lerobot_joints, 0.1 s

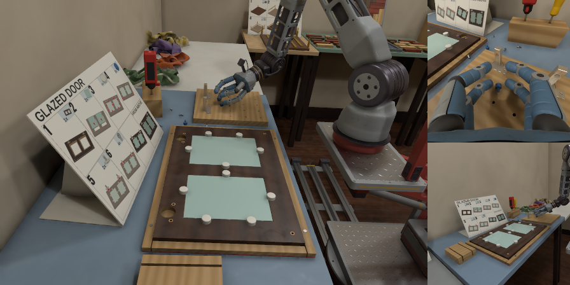R joints 54 40 128 90 64 -76, 742 -229 882, 78 45 -43, 50 -87 0, 23, tips 18 -19 147, 18 19 147, -18 19 147, -18 -19 146. Torso joints 367. Base. Camera 801 875 1356, -3 -85 -53, -100 0 5
{"j1.pos": 54.0, "j2.pos": 39.8, "j3.pos": 127.7, "j4.pos": 90.0, "j5.pos": 64.1, "j6.pos": -76.0, "grip.pos": 18, "thumb_x.pos": 18.4, "thumb_y.pos": -19.1, "thumb_z.pos": 146.9, "index_x.pos": 18.4, "index_y.pos": 19.5, "index_z.pos": 146.8, "middle_x.pos": -18.4, "middle_y.pos": 19.2, "middle_z.pos": 146.8, "ring_x.pos": -18.4, "ring_y.pos": -18.9, "ring_z.pos": 146.2, "t1.pos": 367.0, "forward.pos": 0.0, "left.pos": 0.0, "turn_left.pos": 0.0}

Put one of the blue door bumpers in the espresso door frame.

{"j1.pos": 50.6, "j2.pos": 34.3, "j3.pos": 128.1, "j4.pos": 87.1, "j5.pos": 53.6, "j6.pos": -68.3, "grip.pos": 18, "thumb_x.pos": 18.4, "thumb_y.pos": -18.4, "thumb_z.pos": 146.1, "index_x.pos": 18.4, "index_y.pos": 19.6, "index_z.pos": 146.7, "middle_x.pos": -18.4, "middle_y.pos": 19.4, "middle_z.pos": 147.1, "ring_x.pos": -18.4, "ring_y.pos": -19.0, "ring_z.pos": 146.2, "t1.pos": 367.0, "forward.pos": 0.0, "left.pos": 0.1, "turn_left.pos": 0.0}
